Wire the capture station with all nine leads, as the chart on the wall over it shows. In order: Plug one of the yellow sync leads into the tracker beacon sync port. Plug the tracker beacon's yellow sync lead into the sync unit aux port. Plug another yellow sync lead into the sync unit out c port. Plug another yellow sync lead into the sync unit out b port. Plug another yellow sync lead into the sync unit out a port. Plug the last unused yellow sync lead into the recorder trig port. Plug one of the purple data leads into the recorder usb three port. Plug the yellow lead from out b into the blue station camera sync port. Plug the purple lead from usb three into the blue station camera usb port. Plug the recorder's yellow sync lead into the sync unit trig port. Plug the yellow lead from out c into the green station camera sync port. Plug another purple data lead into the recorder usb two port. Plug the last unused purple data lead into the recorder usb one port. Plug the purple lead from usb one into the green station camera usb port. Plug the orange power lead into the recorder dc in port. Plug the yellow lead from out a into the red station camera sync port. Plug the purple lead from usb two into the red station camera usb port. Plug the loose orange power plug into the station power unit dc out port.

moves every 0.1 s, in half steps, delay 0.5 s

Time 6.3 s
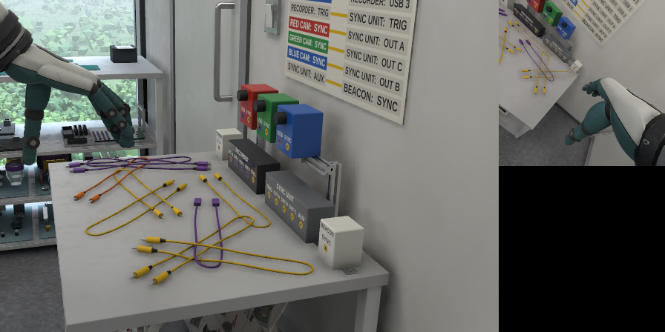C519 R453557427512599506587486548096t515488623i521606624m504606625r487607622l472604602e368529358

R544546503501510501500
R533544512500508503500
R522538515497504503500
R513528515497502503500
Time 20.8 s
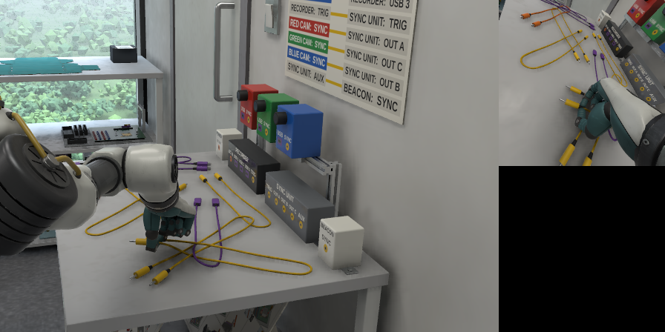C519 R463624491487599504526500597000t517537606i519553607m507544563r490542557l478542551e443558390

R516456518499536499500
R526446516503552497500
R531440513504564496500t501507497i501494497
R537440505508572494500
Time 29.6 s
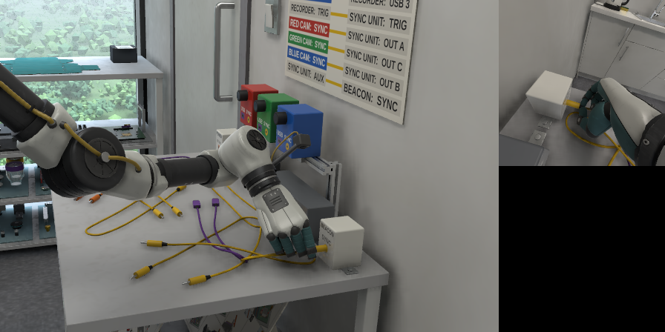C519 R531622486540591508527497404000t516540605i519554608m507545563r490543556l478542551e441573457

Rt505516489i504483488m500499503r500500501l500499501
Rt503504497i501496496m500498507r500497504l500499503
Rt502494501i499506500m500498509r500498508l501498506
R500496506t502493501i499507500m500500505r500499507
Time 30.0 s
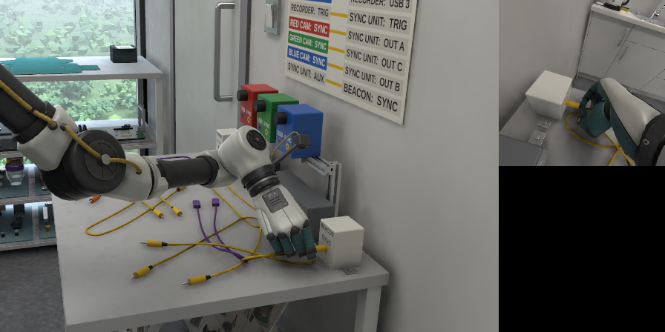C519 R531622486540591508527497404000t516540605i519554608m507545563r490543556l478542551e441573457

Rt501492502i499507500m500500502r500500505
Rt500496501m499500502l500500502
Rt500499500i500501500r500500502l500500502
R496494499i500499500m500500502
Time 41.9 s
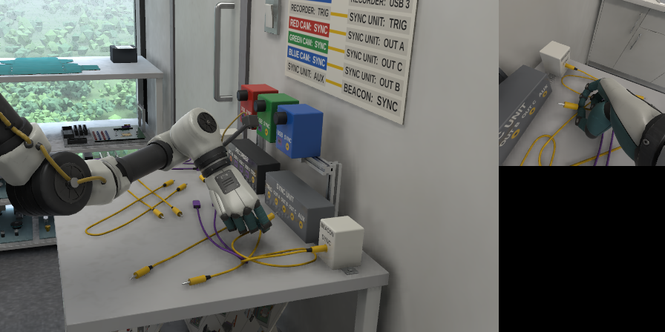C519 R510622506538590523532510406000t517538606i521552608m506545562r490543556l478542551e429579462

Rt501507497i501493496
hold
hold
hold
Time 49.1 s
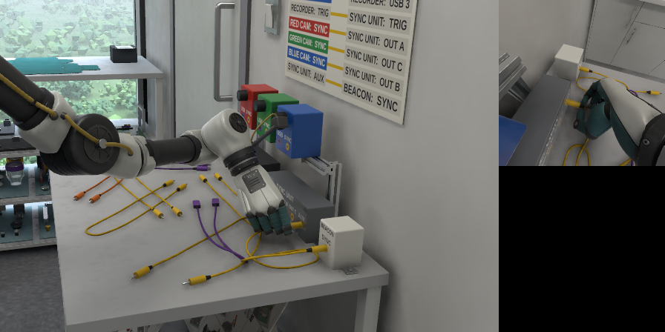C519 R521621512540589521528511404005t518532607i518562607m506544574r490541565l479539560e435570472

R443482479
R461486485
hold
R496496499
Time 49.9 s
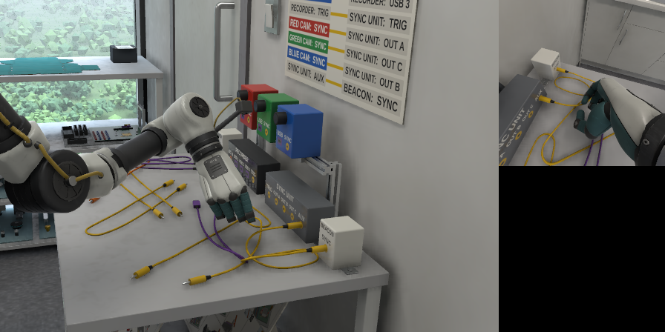C519 R504613506540589521528511404004t518533607i518562607m506544574r490541566l479539560e426581460

B518518500
B528528500
B536536500
B541541500
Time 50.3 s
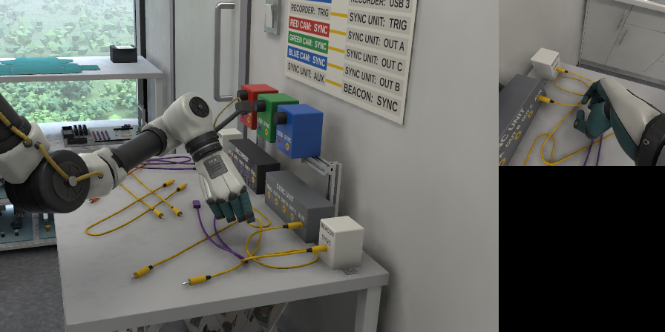C519 R504613506540589521527511404004t518533607i518562607m506544574r490541566l479539560e426581460

B546546500
B547548501
B547548501
B545545500
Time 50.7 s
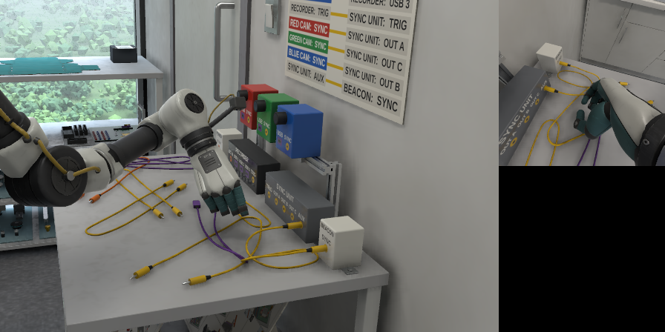C519 R500613515540589522527511404004t518533607i518562607m506544574r490541566l479539560e423581469

B541540500
B533533500
B526526500
B517517500
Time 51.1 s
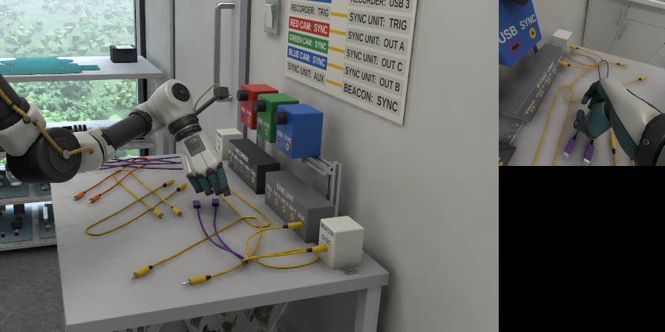C519 R489613545540589521528510404004t518533607i518562607m506544574r490541566l479539560e411581498

R498496496 B507507500
hold
hold
hold
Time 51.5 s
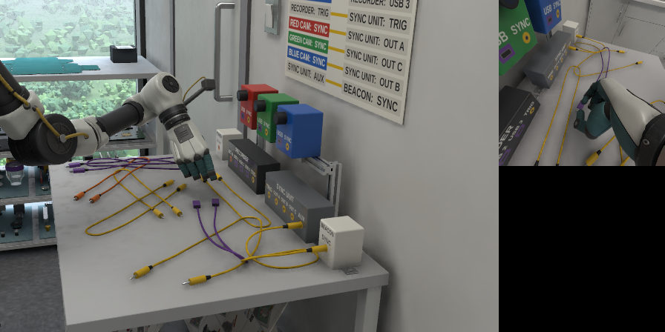C519 R482613562540589521528510404004t518533607i518562607m506544574r490541566l479539560e406581514

hold
hold
hold
hold
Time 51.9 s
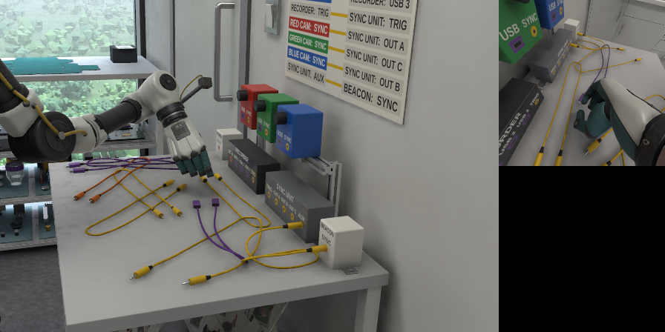C519 R481613565540589521527511404004t518533607i518562607m506544574r490541566l479539560e404581519

hold
hold
hold
R500494506500492503500t500498500i500501501
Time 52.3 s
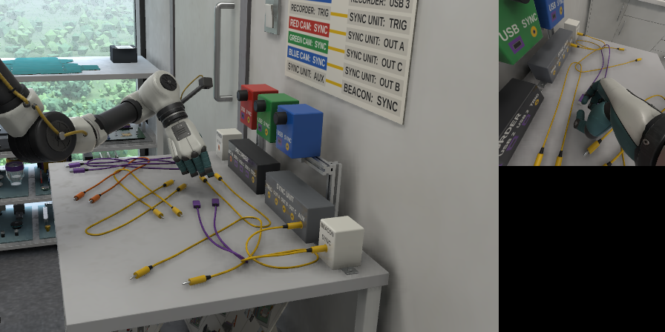C519 R481613566540589521528511404004t518533607i518562607m506544574r490541566l479539560e403581520

R502490513499482504500
R505486521499470507500i500501500
R506488528496460510500
R509490534495450511500
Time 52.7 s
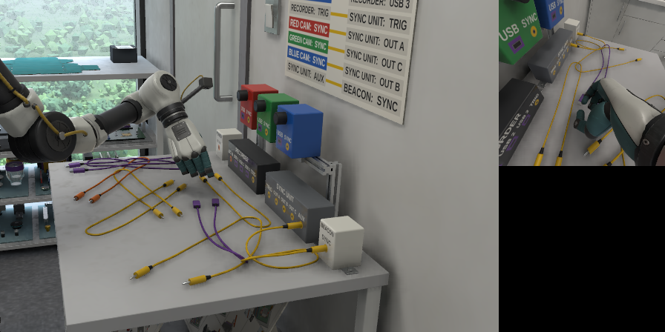C519 R481613566540589521528511404004t518533607i518562607m506544574r490541566l479539560e403581520

R511490538493442513500
R511494541492438512500
R509496542490436513500
R509502542490436510500
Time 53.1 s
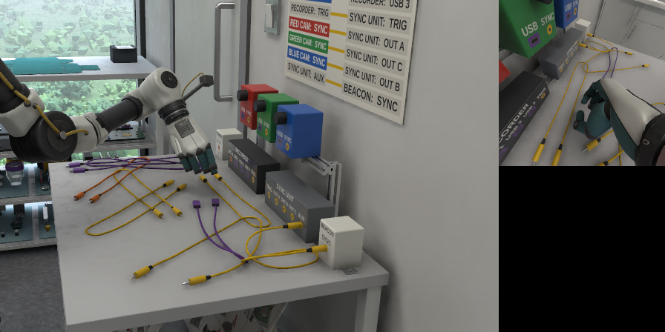C519 R482612569533591526541511409007t518531607i518563608m506544574r490541566l479539560e404581520

R511504541489436509500
R509512539487436507500
R507512539489438506500
R504514534490444504500
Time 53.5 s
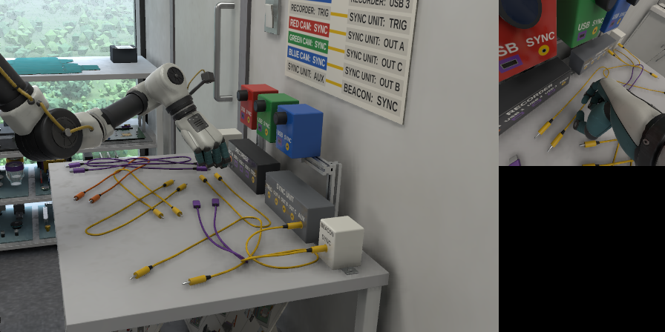C519 R483611577513595530572512431007t518531607i518563608m506544574r490541566l479539560e407579519

R503514528493452502500
R503510520496466502500
R502504513497476500500
R500498506
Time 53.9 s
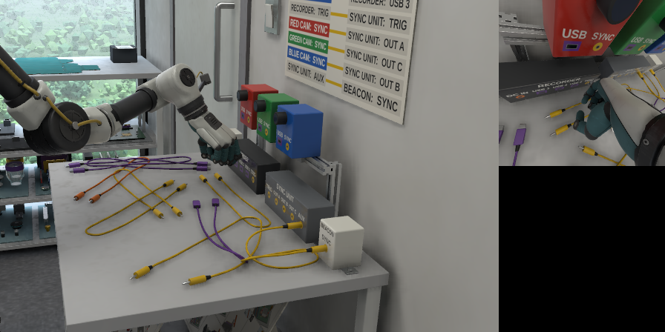C519 R485614586493597522595513472007t518531607i518563608m506544574r490541566l479539560e411576522

hold
R499496501
hold
hold
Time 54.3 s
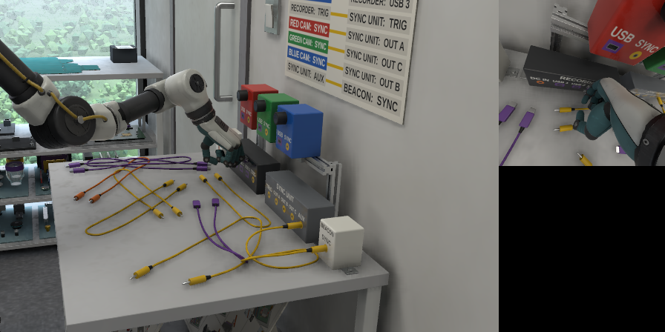C519 R486617590486598516599514497007t518531607i518562608m506544574r490541566l479539560e412574524

R500510500
R500524500
R500536500501500501500
R500536500i500502501
R499530499
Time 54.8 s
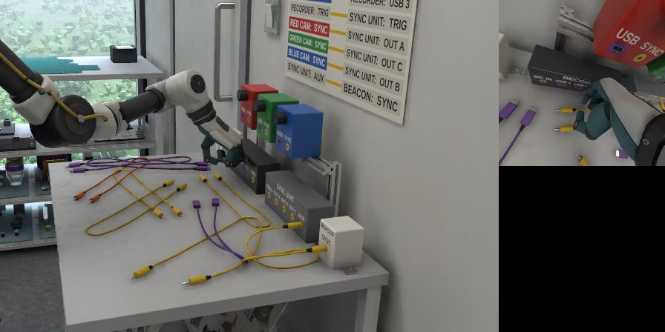C519 R486617591487598515599514498006t518531607i518562608m506544574r490541566l479539560e412574524

R499524499
R500518500
R500512500i500502500
R500506500
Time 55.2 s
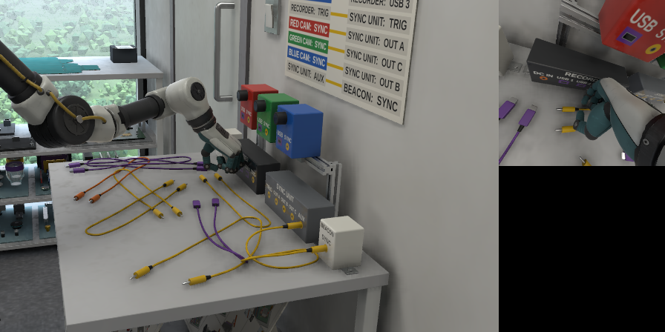C519 R486623591487598516599514499006t518531607i518561608m506544574r490541566l479539560e411574525

R500506500i499503500
hold
Ri499504501
hold
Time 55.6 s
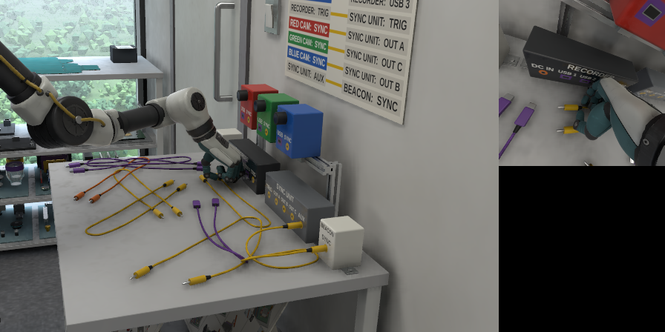C519 R486627591487598516599514499006t518531607i518561608m506544574r490541566l479539560e411575525

hold
Ri499505501
Rt500505500i500497501
hold
Ri501496501
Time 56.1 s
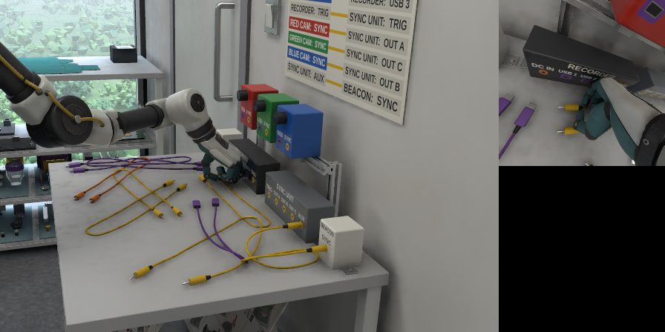C519 R486628591487598517599513499006t518531607i518561607m506544574r490541566l479539560e411575525

Rt500502500i501496501
Rt500502500i501496501
Ri500496500
Rt500497500i500495500
Rt500501498i500497499
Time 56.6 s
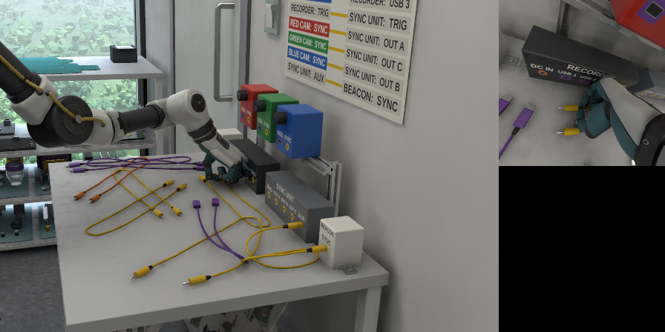C519 R487628591487598516599513499000t518535607i518557607m506544574r490541566l479539560e411574525

Rt500507496i501494496m500500497r500500498l500500498
Rt501513494i502491494r500500497l501500497
Rm500500497
Rm500500497r500500497l501501497
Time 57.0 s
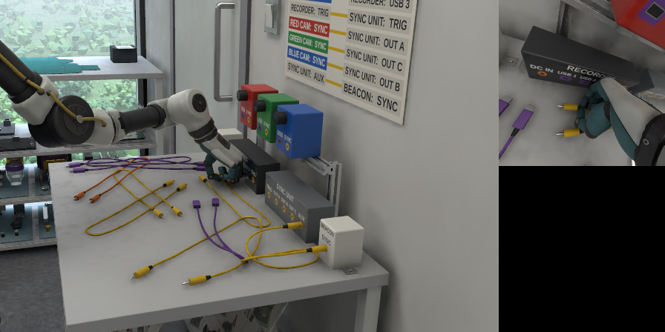C519 R487628591487598516599513499000t518536607i519553608m506544574r490541566l479539560e411574525

R493502496i502490494m500500497r500500497
R493496496t501511494m500500497l500500498
R494488497m500500497r500500497l500500498
R496482499m500500497l500500498
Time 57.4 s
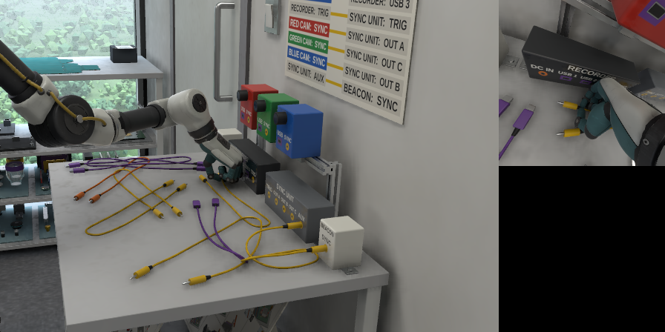C519 R487628591487598516599514499000t518537606i519552607m507544572r490540563l479539558e411574526

R497476500t500508496i501493496m500500497r500501497l500501498
R496476499t500505498i500495498m500500497l500501498
R496478499i501495498l500501498
Rm500501498r499501499
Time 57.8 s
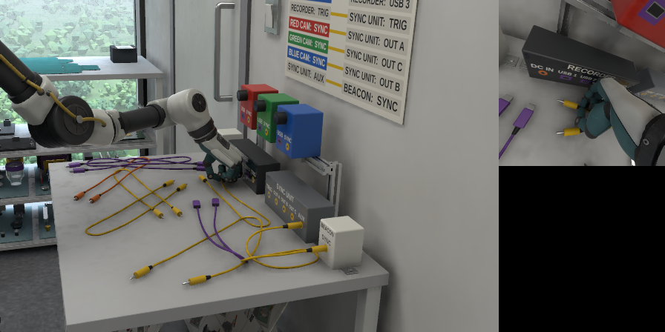C519 R486627591486598516599514499000t518538606i519552607m507544568r490540560l479540555e411575525

R499492499l500501499
hold
Rr500501499
hold
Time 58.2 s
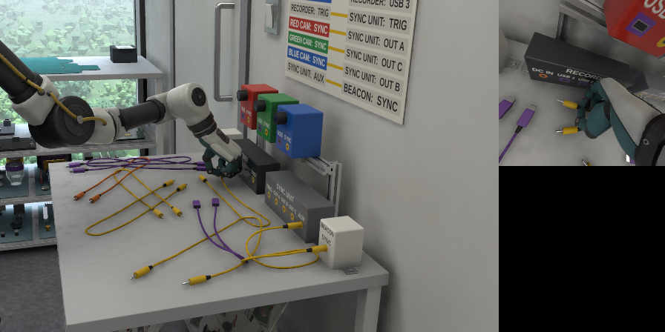C519 R486624591486598516599514499000t518537607i519552608m507544564r490541557l478541552e411575525

R500486494501504499500t501507496i501493496
R500472486501512496500
R504452473503520494500
R508436460503526491500
R510422443504534490500
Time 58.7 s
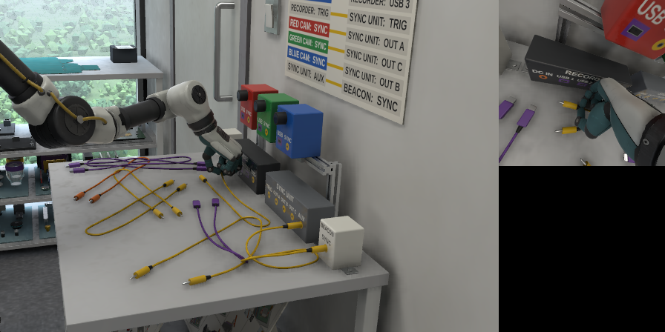C519 R486623591486598516599514499000t518537607i520552608m507545563r490542556l478542551e412574525

R508412428504542487500t500509495i500492495
R509412412505550486500t500510494i500491494
R510420402505554486500t501512493i501490493
R514436395504554484500t501513492i501488492
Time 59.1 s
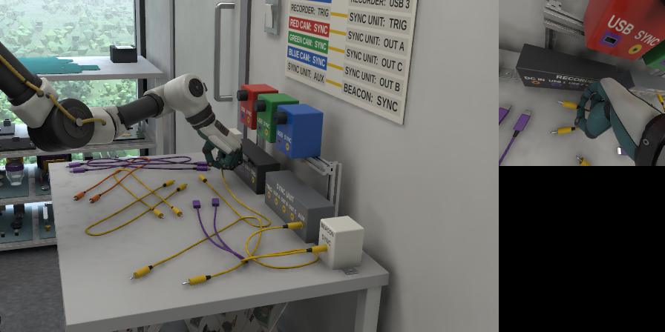C519 R488615586492598519599511487000t518537607i520552608m507545563r490543556l478542551e412576520

R523450389504556484500t501514492
R527474385504556484500t501515491i502487491
R528496383502556486500
R528524386501554487500
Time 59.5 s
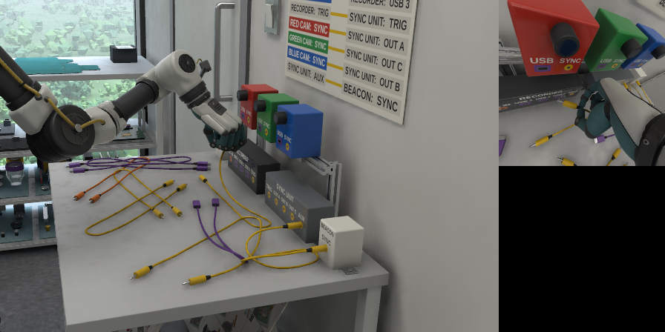C519 R490601573506597523592504461000t518537607i521552608m507545563r490543556l478542551e415577513

R530544393503550489500t501513492i502488492
R527564402504542487500t501509495i502492495
R523576409505536489500t501507496i501494496
R519586416505530491500
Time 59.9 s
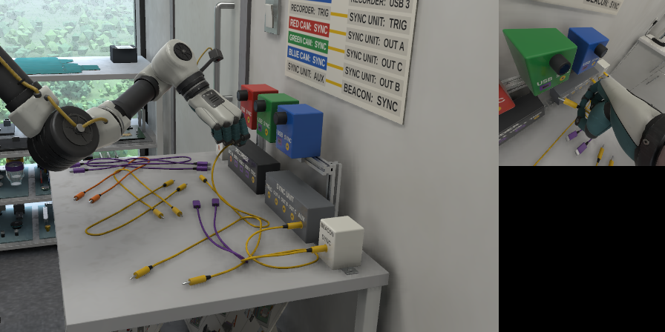C519 R496594548526595519567496426000t518538606i519552608m507545563r490543556l478542551e422574495

R517590425506526494500
R518582443504520496500t501508496i502493496
R522566466504512498500t501509495i502491495
R528542488501506499500t501511494i501490494
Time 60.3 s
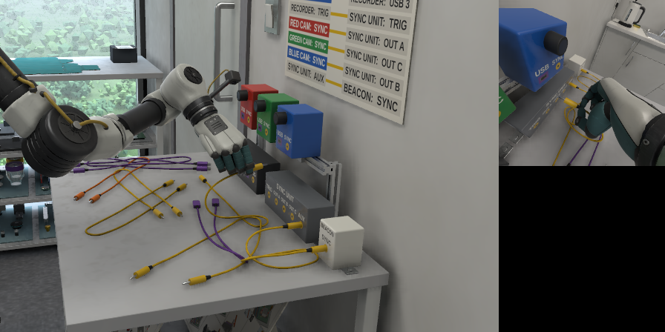C519 R502606527539591512542494409000t518538606i519552608m507545563r490543556l478542551e423572482

R530522504t501512494i500489493
R521510509t502513492i503488492
Rt501509495i501491495
R500498500t501507496i501493496
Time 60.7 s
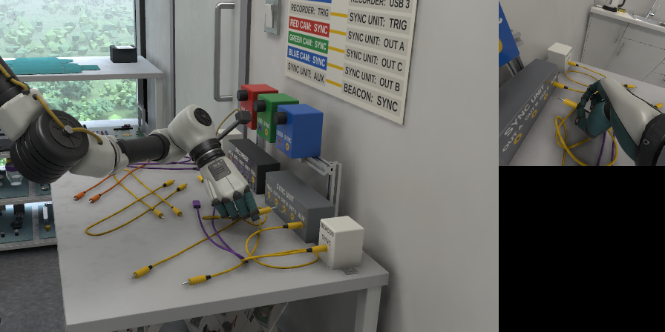C519 R506621516543590509529496404000t518538606i521552608m507545563r490543556l478542551e421573479

hold
hold
hold
R497490506501488501500
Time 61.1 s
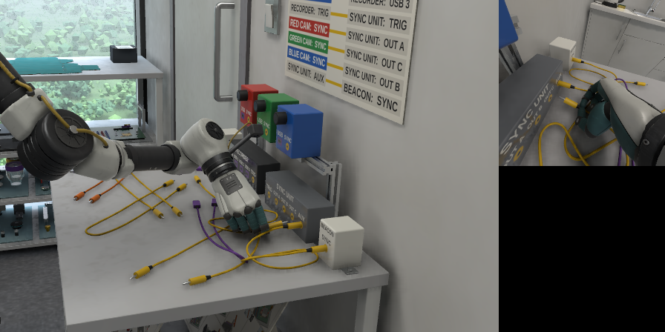C519 R512626516543590509527496404000t517538606i519552608m507545563r490543556l478542551e421574485

R496484510503480500500
R500486508501482499500
R503492506
hold
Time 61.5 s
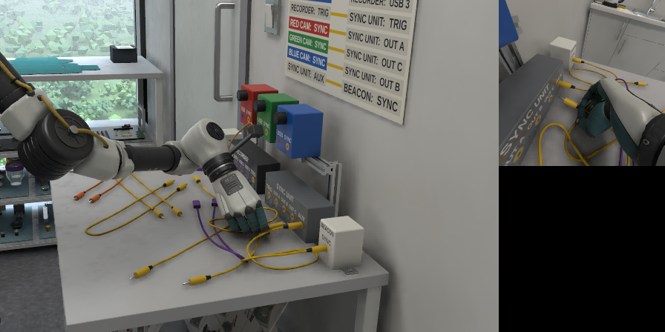C519 R512626516543590509527496404000t517538606i519552608m507545563r490543556l478542551e421574486

hold
hold
hold
R500496500
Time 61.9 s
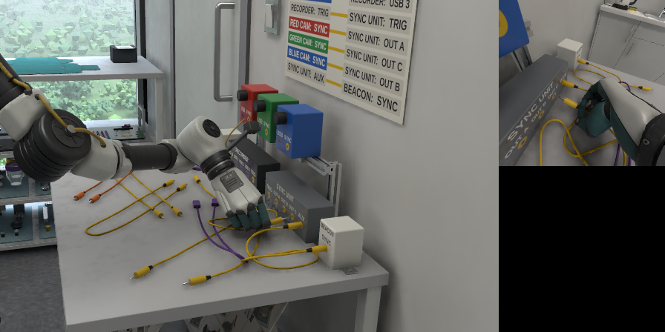C519 R512624517542590514537497407000t517538606i519552608m507545563r490543556l478542551e422573482

R504496501499498501500
R506496503
R506496503
R506496503
R504494504
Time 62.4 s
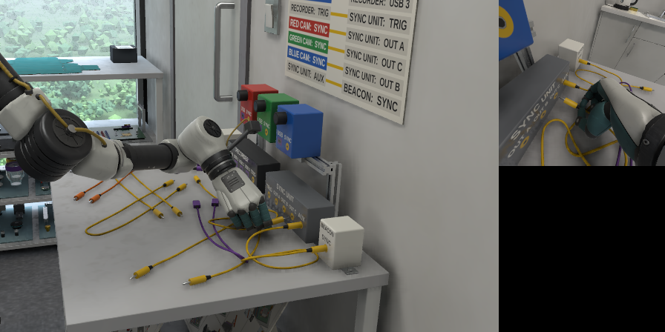C519 R512624517542590514537497407000t517538606i519552608m507545563r490543556l478542551e422573482

R503490503
R501486501
R501482501
R502482504t502509496i502492495
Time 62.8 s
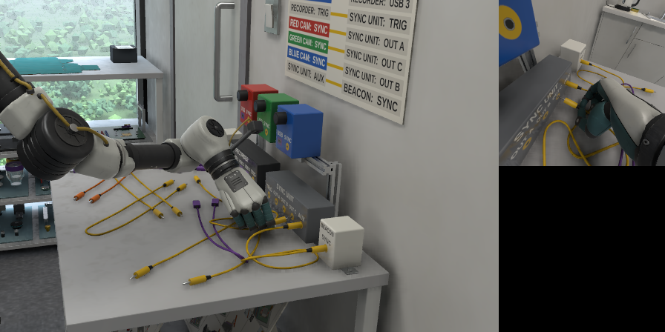C519 R514624518541590513538497407000t517538606i519552608m507545563r490543556l478542551e422573484

R502486504t502510495i502491494
R502490504t502511494i502489493
R502492504t502513493i503488492
Rt502514492i503487491
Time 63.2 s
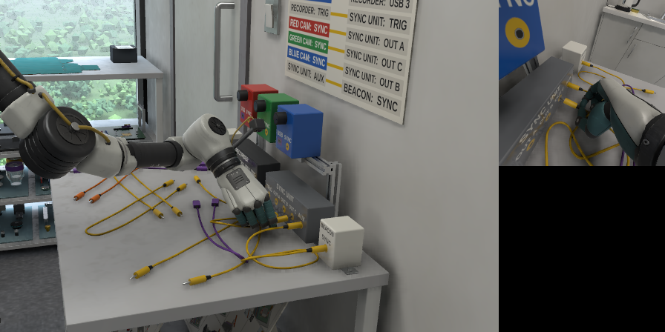C519 R514623518541590513538497407000t517538606i519552608m507545563r490543556l478542551e423572484

Rt502515491i503486490
hold
hold
hold
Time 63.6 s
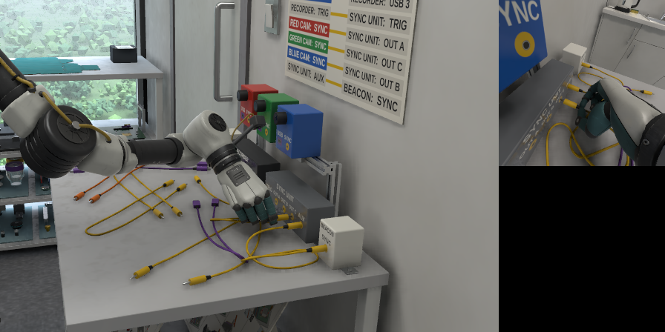C519 R514622519541590513538497407000t517538607i519552609m507545563r490543556l478542551e423572484

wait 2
Rt502513492i503487491
Rt502510494i502490493
R503494503t502508496i502492495
R504494501t501507497i501493496
R506494503t501506497i500493496
R506496503t501505498i500494496
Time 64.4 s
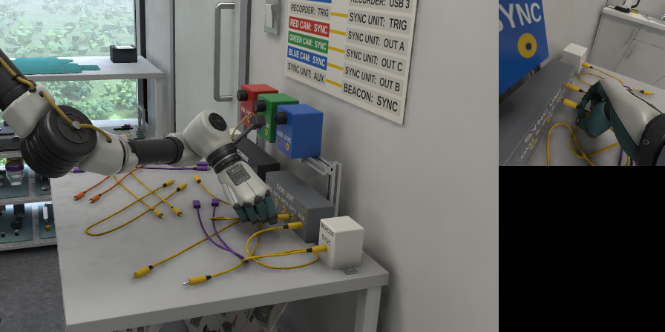C519 R514621519541590513538497407000t517538606i519552608m507545563r490543556l478542551e423572484

R506496503t501504498m500500501
R506496503i501495497r500500501l501500501
R506496503m500500502r500500502l501499502
R507496504m500499502
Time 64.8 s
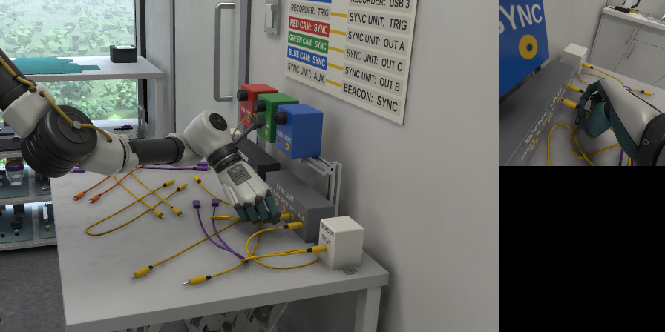C519 R515621519541590513538497407000t517538606i519553609m507545563r490543556l478542551e423572484

Ri501496497m500499502r500499502
Rt502504499m500500502l500500501
hold
Rm500500502r500500501l500500501
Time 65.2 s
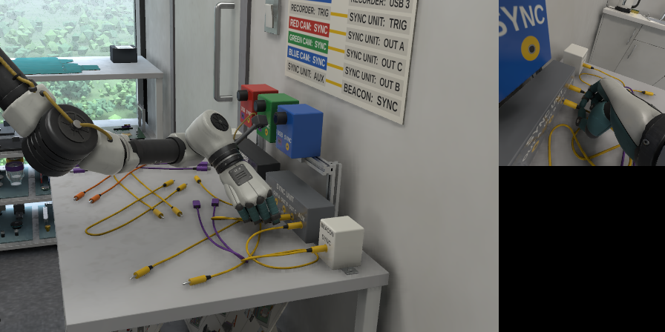C519 R516621519541590513538497407000t516538606i519553609m507545564r490543556l478542551e424572485

hold
R506494506t503509496i502490494r500500501l501499501
R509492508t505518489i504483487
R510490512t506525482i506476480m500500499r500500499l500500499
R514492514t506526481i506476479m500500497r500501498l500501498
R516492515r500501497
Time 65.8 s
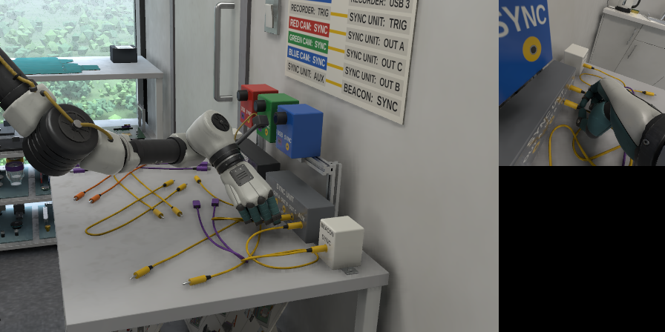C519 R516622519541590513538497407000t515538606i519553609m507544567r490542559l478541554e424572486

R517492517m500500497l500501498
R516488518m500501498r500501498
R519486521
R522486521
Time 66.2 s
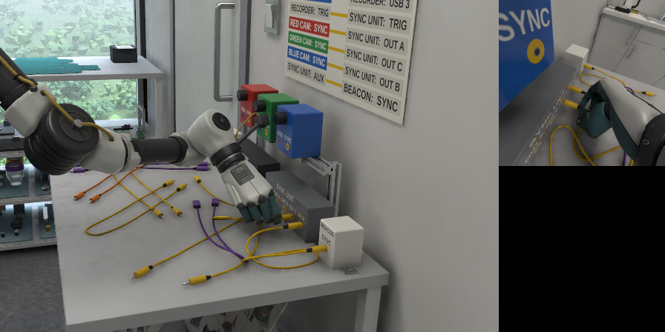C519 R517621519541590513537497407000t515539606i519553609m507544566r490542559l478541553e424572487

R526486522
R526484522
Rt509523483i507474477
R519488515
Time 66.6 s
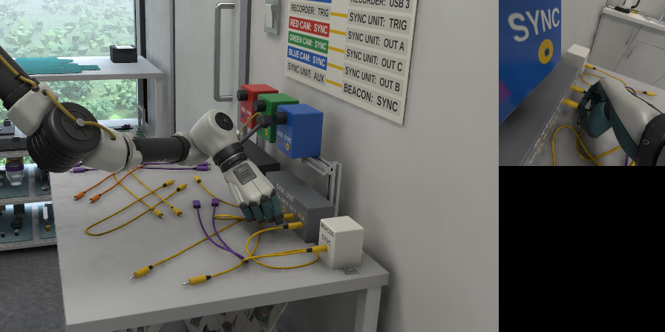C519 R517621520540591512537496407000t514540606i519554609m507545563r490543556l478542551e424572490

R509490508
R502494504
R497494503
hold
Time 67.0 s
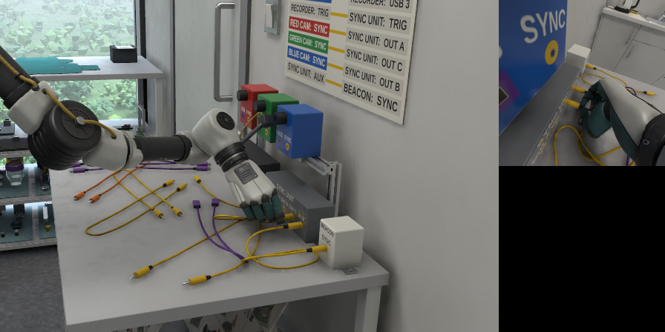C519 R518621520540591512536496407000t512541605i518555609m507545563r490543556l478542551e425572492

R502494507
hold
hold
Ri507474478
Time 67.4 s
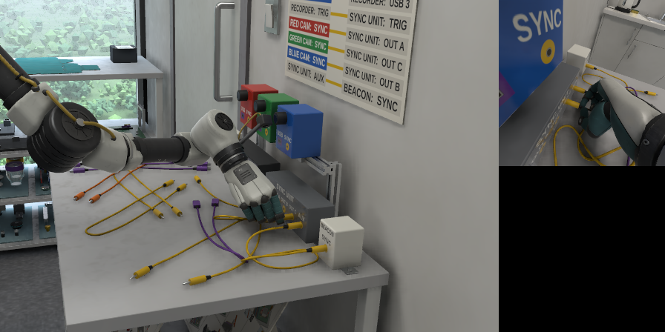C519 R518622520541590513537496407000t513541605i519555609m507545563r490543556l478542551e424572489

R503494506t507516489i505480485m500499502r500499502l500499501
Rt505503497i502494494m500499507r500496504l501498503
Rt504493501i500505498m499500508r500498508l501498507
Rt504492502i499507499m499500508r500499507
